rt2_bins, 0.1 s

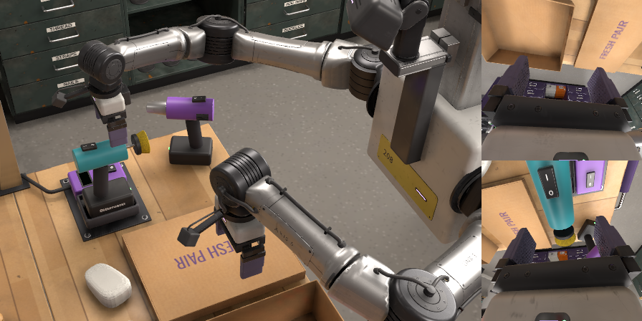R 604 -394 1138, -1 0 -100, 1 -100 0, 94. L 515 99 1224, 0 0 -100, 0 -100 0, 94. Base. Camera 856 824 2202, -31 -65 -69, -91 41 2

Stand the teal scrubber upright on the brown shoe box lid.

0 133 129 129 128 128 128 0 128 128 128 128 128 128 0 128 128 128
